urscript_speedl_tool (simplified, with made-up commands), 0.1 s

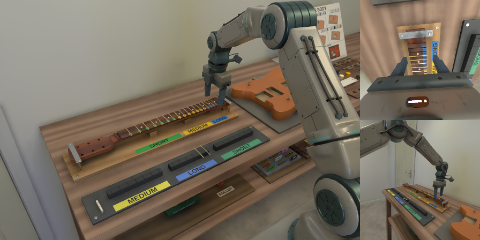R 144 581 939, 0 100 1, 54 1 -84, 69. Base. Camera 650, 2 59 81, 100 -3 0

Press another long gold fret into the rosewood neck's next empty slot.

speedl(in_tool([-0.156, 0.138, -0.026, 0.00, 0.00, 0.00]), a=5)
rq_move(95)
set_base([0.000, 0.000, 0.00])
